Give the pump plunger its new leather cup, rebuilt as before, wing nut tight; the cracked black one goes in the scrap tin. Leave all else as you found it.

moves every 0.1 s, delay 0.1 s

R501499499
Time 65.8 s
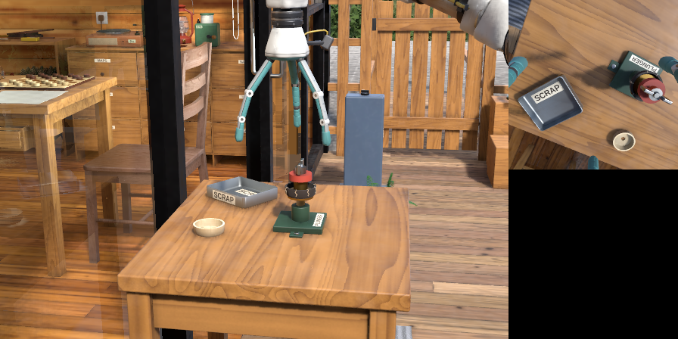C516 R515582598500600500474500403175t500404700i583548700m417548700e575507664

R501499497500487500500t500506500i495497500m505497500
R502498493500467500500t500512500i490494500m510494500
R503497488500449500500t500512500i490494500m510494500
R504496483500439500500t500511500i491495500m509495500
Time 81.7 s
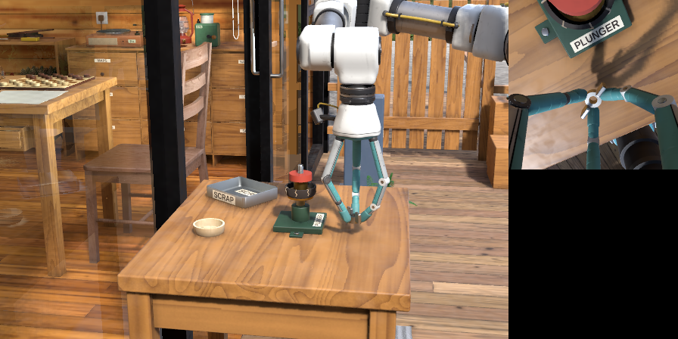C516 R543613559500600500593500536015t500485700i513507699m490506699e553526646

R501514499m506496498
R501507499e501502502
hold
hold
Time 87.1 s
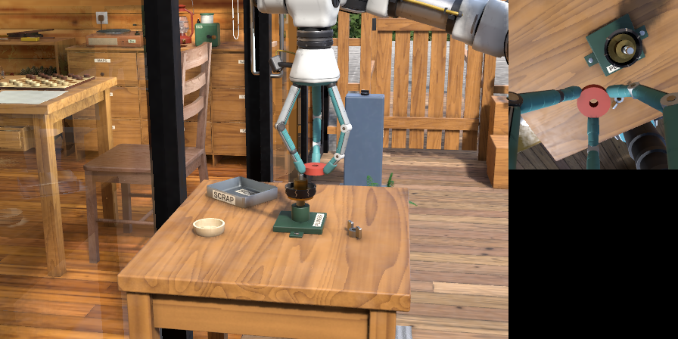C516 R525589554500600500593500536035t500477699i521513700m479512699e551515639

R506562484
R504556491
R503545495i489494497
R502533497
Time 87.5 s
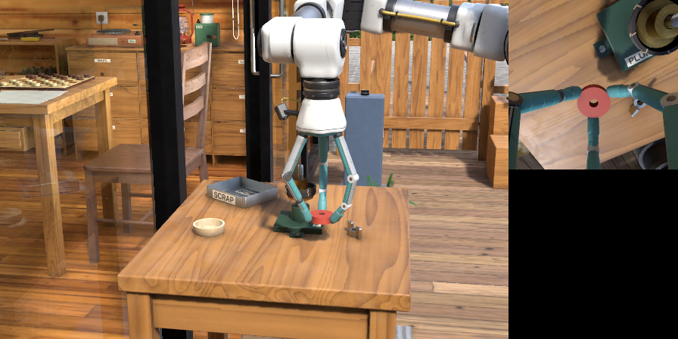C516 R527609548500600500593500536035t500477699i521513700m479512699e546525634

R501521498
R501512499
hold
R501502499
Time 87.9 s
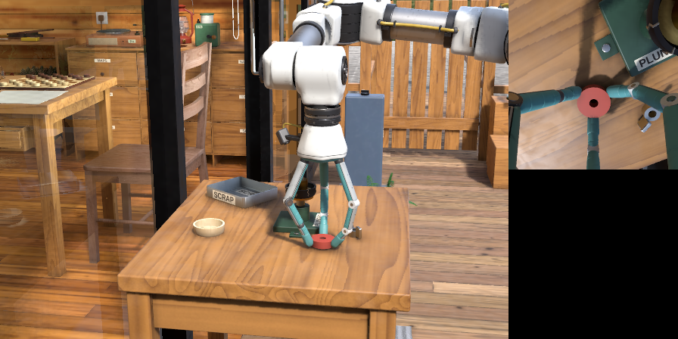C516 R527618547500600500593500536035t500477699i521513700m479512699e546530633

hold
hold
Rt500506499i492495498m508496498
R500499499t500502499i497498499m503499499
R500498499t500499500i500501500m499500500
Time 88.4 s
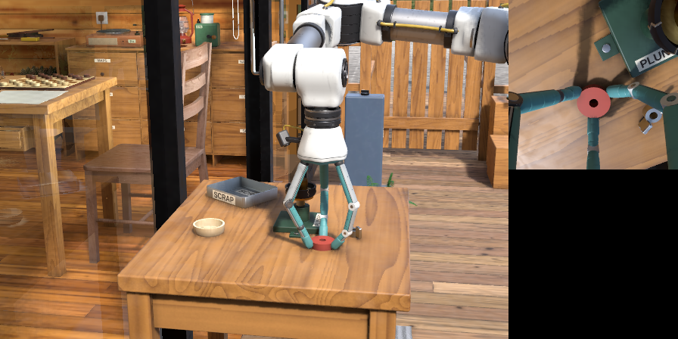C516 R527618547500600500593500536036t500477699i522513700m478513699e545530633

R500496499t500499500i501501500m499501500
R501489499t500498500i502501500m499501500
R501480499t500498500i502501500m498501500
R501467499t500494500i505502500m495502500
R500455500i504502500m496502500e505475503
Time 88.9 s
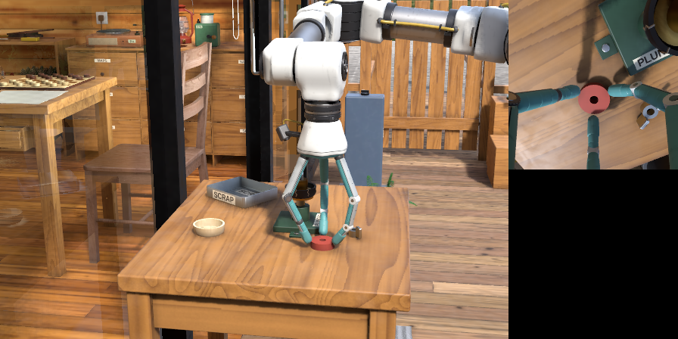C516 R527615547500600499593500536042t500474700i524515700m476514699e546529633

R499445505t500496500i502501500m498501500
R497440511
R494442523
R491448534
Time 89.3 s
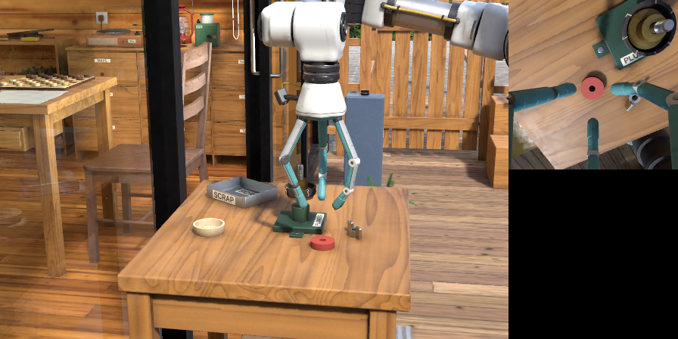C516 R527598549500600499593500536050t500469700i527516700m473516699e548521635

R487462546
R485476553
R486495552
R488509544
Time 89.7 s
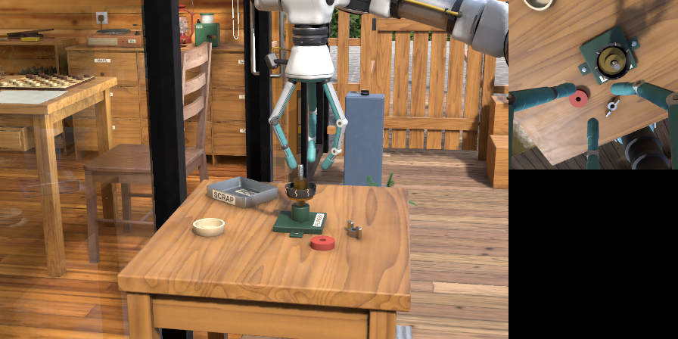C516 R523587564500600499593500536050t500469700i527516700m473516699e555516645

R493524529
R496533514e504516511
R499532504
R500525500
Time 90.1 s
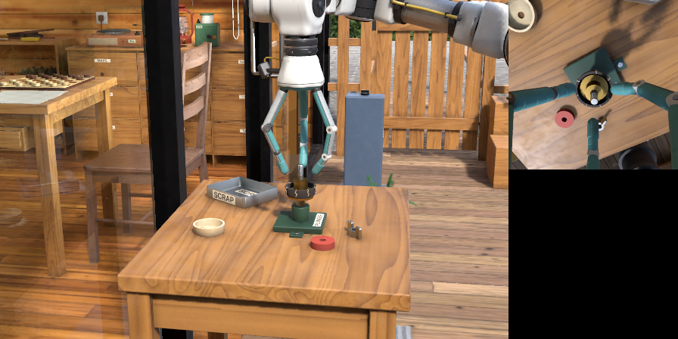C516 R520594574500600499593500536050t500469700i527516700m473516699e559520653

R501515499
R501507499
hold
hold
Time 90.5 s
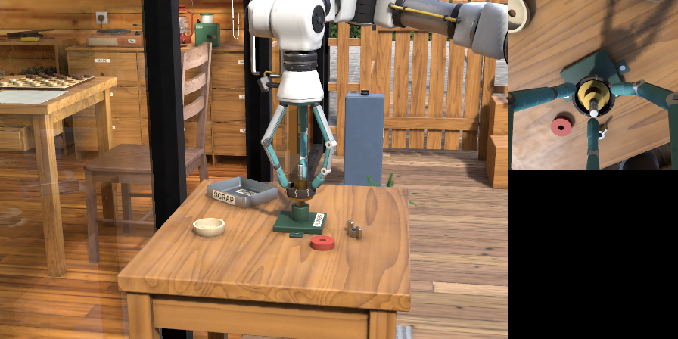C516 R520599574500600500593500536050t500469700i527516700m473516699e559522654

hold
Rt500503500i497498500m502499500
Rt500505500i495497500m504498500
Rt500505500i495497500m504498500
Rt500505500i500499500m504498500
Rt500505500m504498500
